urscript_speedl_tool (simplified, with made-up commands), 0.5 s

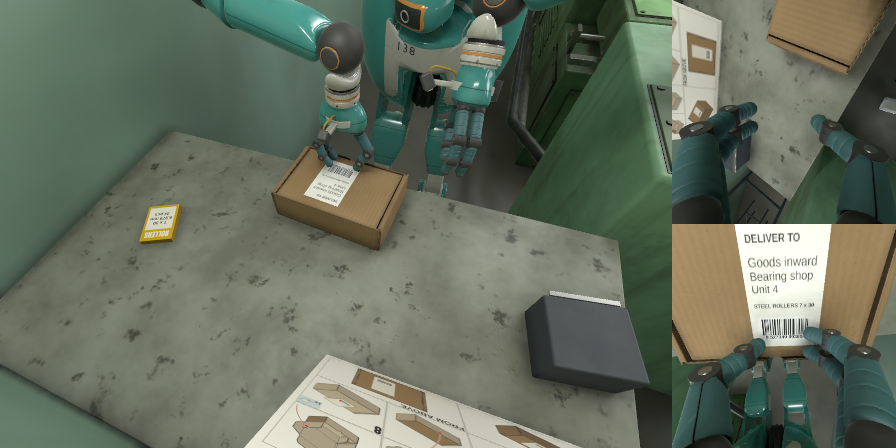R -7 491 512, -1 100 0, -91 -1 42, 41, tips 0 -30 145, 12 29 146, -12 29 147. L 176 411 423, -18 88 -44, 7 46 89, 59, tips 0 39 145, 12 -37 147, -12 -37 147. Base. Camera 1378, -4 81 58, 100 5 0

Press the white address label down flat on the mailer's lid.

right: speedl(in_tool([0.036, -0.001, -0.001, 0.00, 0.00, 0.00]), a=5)
right: rq_move(169)
right: set_thumb([0.000, 0.000, 0.000])
right: set_index([0.000, 0.000, 0.000])
right: set_middle([0.000, 0.000, 0.000])
left: speedl(in_tool([0.000, 0.000, 0.000, 0.00, 0.00, 0.00]), a=5)
left: rq_move(134)
left: set_thumb([0.000, 0.000, 0.000])
left: set_index([0.000, 0.000, 0.000])
left: set_middle([0.000, 0.000, 0.000])
set_base([0.000, 0.000, 0.000])
